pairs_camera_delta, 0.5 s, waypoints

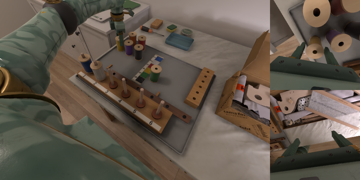R 583 79 115, 0 54 84, 81 50 -32, 110. L -94 -308 665, -2 55 83, 33 79 -51, 65. Base. Head 36 57. Camera 463, 0 -54 -84

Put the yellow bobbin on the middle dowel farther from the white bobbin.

R: position x=+0 y=+0 z=+0 | L: position x=+0 y=+3 z=+5 rotation rx=+0.1 ry=+0.0 rz=-0.1 | base forward=+0 left=+0 turn_left=+0.0
